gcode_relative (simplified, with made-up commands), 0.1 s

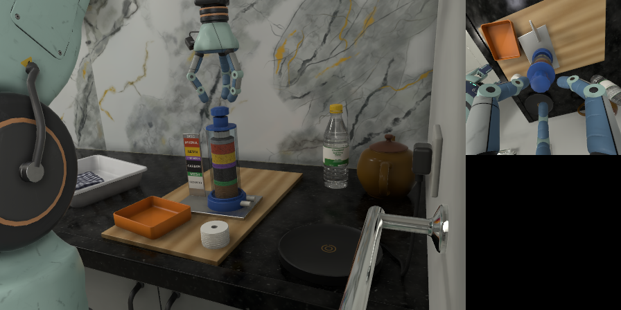R 529 -103 276, -1 0 -100, 38 -93 -1, 53, tips 0 -35 147, 30 17 147, -30 17 147. Base. Camera -265 -252 369, 95 16 -28, 14 -99 -7

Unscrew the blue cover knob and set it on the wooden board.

G91 G1 X-0.3 Y0.3 Z-1.0 A-0.2 B0.2 C-4.3 S53.2
